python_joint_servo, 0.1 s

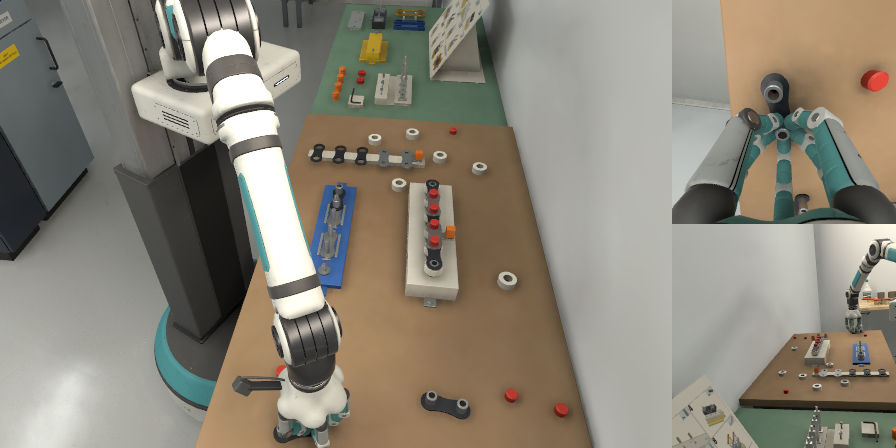R joints 36 65 68 0 46 -104, 594 -386 869, 0 0 -100, 36 93 0, 13, tips 0 -15 146, 14 -5 144, 8 10 146, -9 12 146, -15 -5 146. Torso joints 793. Base. Camera 805 -649 1620, -39 61 -69, 85 53 0
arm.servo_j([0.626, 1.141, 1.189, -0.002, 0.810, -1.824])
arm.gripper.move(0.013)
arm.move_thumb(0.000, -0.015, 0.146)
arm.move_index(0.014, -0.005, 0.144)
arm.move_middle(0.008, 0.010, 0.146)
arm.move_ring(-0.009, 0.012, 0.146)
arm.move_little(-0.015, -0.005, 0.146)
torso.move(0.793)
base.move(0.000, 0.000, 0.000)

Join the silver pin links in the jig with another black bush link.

arm.servo_j([0.626, 1.142, 1.189, -0.003, 0.809, -1.822])
arm.gripper.move(0.001)
arm.move_thumb(0.000, 0.000, 0.138)
arm.move_index(0.002, 0.000, 0.136)
arm.move_middle(-0.004, -0.003, 0.135)
arm.move_ring(0.002, -0.003, 0.135)
arm.move_little(0.003, 0.001, 0.135)
